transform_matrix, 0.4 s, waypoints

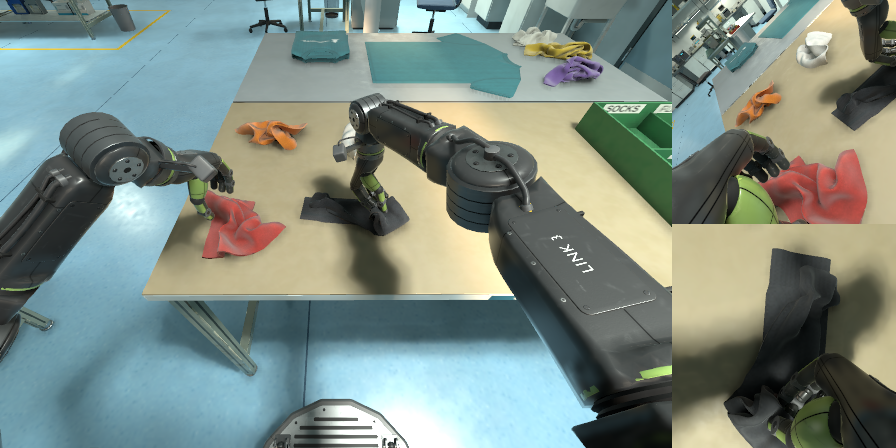R 565 -106 839, -45 -56 -69, 43 54 -72, 5, tips 18 39 124, 20 60 126, 4 57 125, -13 53 122, -28 55 110. L 483 229 948, 4 -1 -100, -97 22 -4, 54, tips 15 -12 124, 21 -81 125, 4 -81 125, -13 -82 122, -28 -84 109. Base. Head 0 50. Camera 101 2 1335, 64 0 -77, 0 -100 0
right matrix: -0.784 0.425 -0.452 0.565 0.621 0.544 -0.564 -0.106 0.006 -0.723 -0.691 0.839; gripper: 0.005; thumb: 0.018 0.039 0.124; index: 0.020 0.060 0.126; middle: 0.004 0.057 0.125; ring: -0.013 0.053 0.122; little: -0.028 0.055 0.110
left matrix: -0.219 -0.975 0.044 0.483 -0.976 0.219 -0.005 0.229 -0.005 -0.044 -0.999 0.948; gripper: 0.054; thumb: 0.015 -0.012 0.124; index: 0.021 -0.081 0.125; middle: 0.004 -0.081 0.125; ring: -0.013 -0.082 0.122; little: -0.028 -0.084 0.109
base: 0.000 0.000 0.000
head: 0.001 0.872

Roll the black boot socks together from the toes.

right matrix: -0.783 0.426 -0.454 0.563 0.622 0.543 -0.564 -0.109 0.006 -0.724 -0.690 0.842; gripper: 0.018; thumb: 0.015 0.030 0.124; index: 0.021 0.064 0.125; middle: 0.004 0.064 0.125; ring: -0.013 0.063 0.121; little: -0.027 0.065 0.110
left matrix: -0.219 -0.975 0.044 0.483 -0.976 0.219 -0.003 0.229 -0.006 -0.043 -0.999 0.947; gripper: 0.055; middle: 0.004 -0.082 0.125
head: 0.000 0.872
